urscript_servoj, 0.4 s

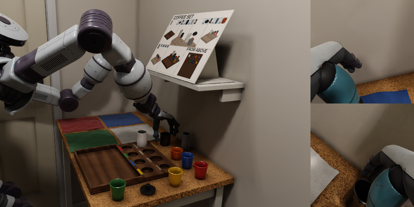R joints 0 130 -5 109 28 -18 107, 737 -522 53, 14 -2 -99, 98 -14 14, 86, tips 21 5 153, 30 111 154, 5 111 154. L joints 96 -10 -27 87 3 -114 30, 839 -112 263, 0 0 -100, -100 0 0, 119, tips 21 13 152, 30 -130 154, 6 -130 154. Torso joints 336. Base. Camera -231 -1388 570, 69 68 -26, 71 -71 4
servoj([0.0038, 2.2608, -0.0834, 1.8971, 0.4946, -0.3056, 1.8724]) # right
rq_move(71) # right
set_thumb([0.021, 0.005, 0.153]) # right
set_index([0.030, 0.111, 0.154]) # right
set_middle([0.005, 0.111, 0.154]) # right
servoj([1.6716, -0.1723, -0.4663, 1.5164, 0.0582, -1.9850, 0.5161]) # left
rq_move(0) # left
set_thumb([0.021, 0.013, 0.152]) # left
set_index([0.030, -0.130, 0.154]) # left
set_middle([0.006, -0.130, 0.154]) # left
set_torso([0.336])
set_base([0.000, 0.000, 0.0000])

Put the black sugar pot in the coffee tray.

rq_move(110) # right
set_thumb([0.021, 0.015, 0.153]) # right
set_index([0.030, 0.100, 0.154]) # right
set_middle([0.005, 0.101, 0.154]) # right
